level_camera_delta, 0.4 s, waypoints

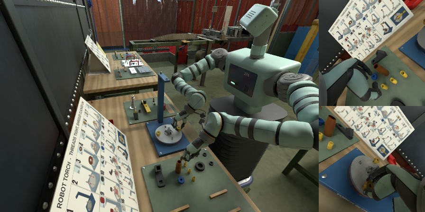R 120 565 638, 0 100 1, -98 1 -18, 16, tips 12 25 104, 21 53 105, 4 54 105. L 142 539 410, 0 100 0, 87 0 50, 12, tips 14 -22 90, 14 -56 91, 5 -37 62. Base. Camera 624, 1 55 84, 100 -1 0

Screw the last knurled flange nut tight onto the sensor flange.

R500499501500495500501t500499500i500501500m500501500 L500500500500500501501t500500500i500500500m500501500 B500500500
